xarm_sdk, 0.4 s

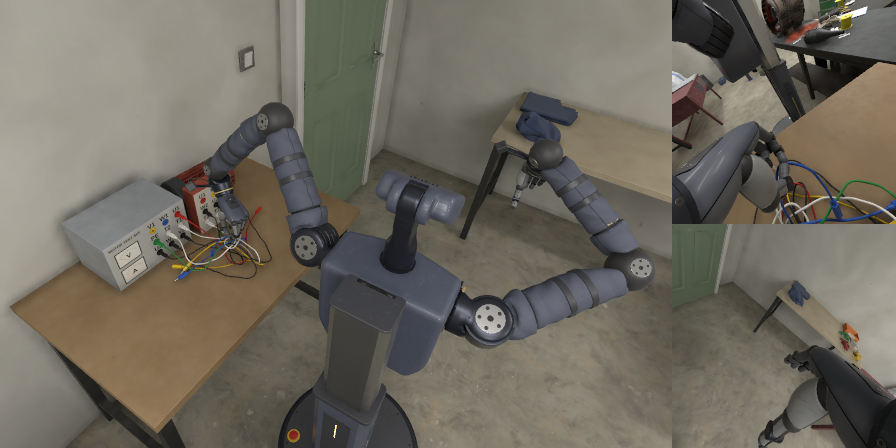R 505 -186 397, 0 0 -100, 100 0 0, 96, tips 15 -12 123, 21 106 124, 4 106 125, -13 107 122, -28 104 102. L 98 556 154, -20 4 -98, 21 98 0, 0, tips 18 -39 106, 19 -51 108, 7 -45 63, -10 -43 56, -22 -42 51. Base. Camera -583 -149 1107, 66 32 -68, 49 -87 7
right.set_servo_cartesian([505.4, -186.0, 396.9, -179.9, 0.0, 90.0])
right.set_gripper_position(850)
right.move_thumb(14.9, -12.1, 123.1)
right.move_index(21.1, 105.7, 124.2)
right.move_middle(3.9, 106.3, 125.3)
right.move_ring(-12.5, 106.7, 121.6)
right.move_little(-28.1, 104.4, 102.2)
left.set_servo_cartesian([98.1, 555.7, 153.6, -179.9, -12.1, 167.9])
left.set_gripper_position(0)
left.move_thumb(18.1, -38.7, 106.3)
left.move_index(19.3, -51.4, 108.1)
left.move_middle(6.7, -44.8, 62.9)
left.move_ring(-10.0, -42.9, 55.8)
left.move_little(-21.8, -41.6, 50.8)
base.move(0.0, 0.0, 0.0)

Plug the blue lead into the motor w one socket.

right.set_servo_cartesian([505.6, -185.9, 396.8, -179.9, 0.0, 90.0])
right.move_thumb(14.9, -12.0, 123.1)
left.set_servo_cartesian([75.1, 543.1, 121.0, -179.5, -12.2, 173.1])
left.set_gripper_position(2)
left.move_thumb(18.9, -52.9, 97.8)
left.move_index(22.1, -38.2, 98.7)
left.move_middle(6.7, -44.6, 63.2)
left.move_ring(-10.4, -42.5, 55.8)
left.move_little(-21.4, -41.3, 51.0)
base.move(0.1, 0.0, 0.0)
